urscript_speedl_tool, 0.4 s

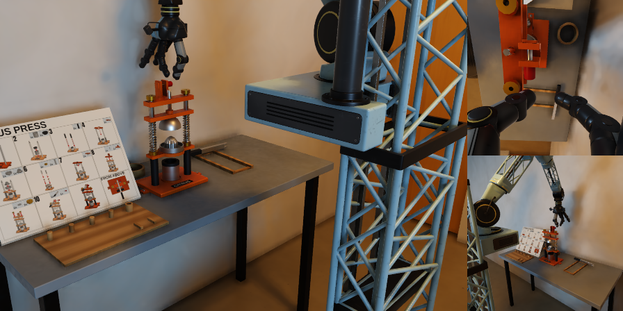R -201 266 1551, -1 100 0, -71 -1 71, 26, tips 0 -25 176, 30 122 160, 0 24 178, -30 125 157. Base. Camera 629, 0 34 94, 100 -1 0

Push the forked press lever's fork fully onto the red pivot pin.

speedl(in_tool([0.000, 0.000, 0.000, 0.00, 0.00, 0.00]), a=5)
rq_move(66)
set_thumb([0.000, -0.136, 0.013])
set_index([0.000, -0.068, 0.048])
set_middle([0.000, 0.130, 0.012])
set_ring([0.000, -0.067, 0.047])
set_base([0.000, 0.000, 0.000])
